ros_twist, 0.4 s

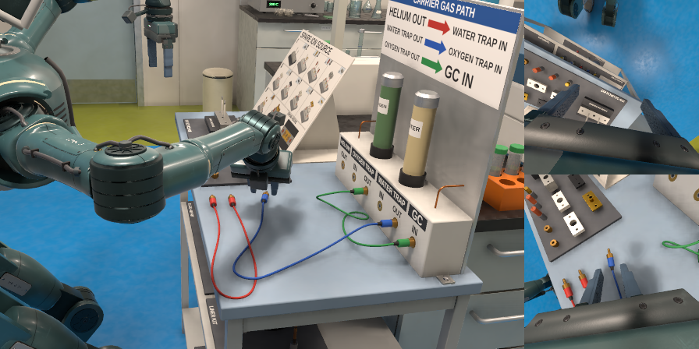R 476 -279 49, 38 49 -79, 79 -61 0, 31. L 430 214 189, 0 0 -100, 0 100 0, 110. Base. Camera -19 -1112 512, 46 79 -41, 87 -48 5

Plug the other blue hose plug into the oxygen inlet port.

right_twist: {linear: {x: 0.027, y: 0.042, z: -0.051}, angular: {x: 0.00, y: 0.00, z: -0.01}}
right_gripper: {position: 0.022}
left_twist: {linear: {x: 0.000, y: 0.000, z: 0.000}, angular: {x: 0.00, y: 0.00, z: 0.00}}
left_gripper: {position: 0.110}
cmd_vel: {linear: {x: 0.000, y: 0.000}, angular: {z: 0.000}}
